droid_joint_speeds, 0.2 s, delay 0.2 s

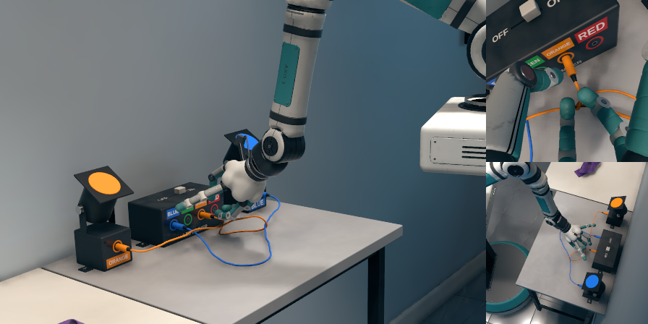R joints -4 50 119 -152 41 -17, 654 -31 932, 73 -25 -64, -65 3 -76, 25, tips 0 -20 147, 113 -37 129, 12 16 146, -12 17 147, -112 -36 129. Torso joints 817. Base. Camera -42 1383 1399, 40 -89 -23, -92 -40 -3

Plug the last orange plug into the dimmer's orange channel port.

[-0.18, -0.59, 0.60, 0.20, 0.03, -0.03, 0.69, 0.000, -0.011, 0.000, 0.005, 0.002, -0.002, 0.005, 0.009, 0.002, -0.008, 0.012, 0.000, 0.000, 0.000, 0.000, -0.001, 0.000, 0.000, 0.00]
